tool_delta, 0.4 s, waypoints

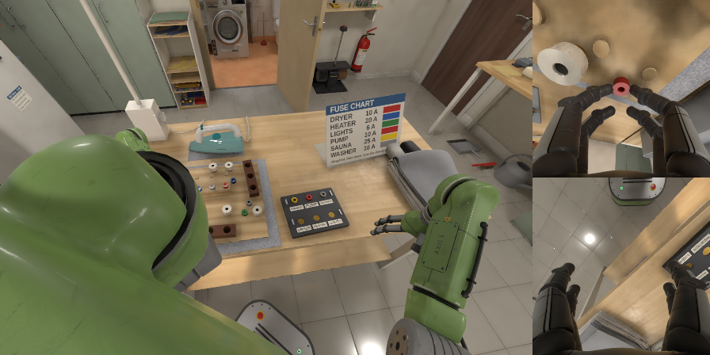R 400 610 222, 0 100 0, -80 0 60, 126, tips 18 -74 147, 18 74 147, -18 74 147, -18 -74 147. L -504 737 596, -17 96 24, -82 0 -58, 21, tips 19 18 147, 18 -19 147, -18 -16 146, -18 16 146. Base. Head 37 53. Camera 768, 0 80 60, 100 0 0

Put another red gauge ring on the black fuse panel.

R500500500500500500500 L495498478500500500482t500487496i500518493m500514495r500486494 B500500500 E500500
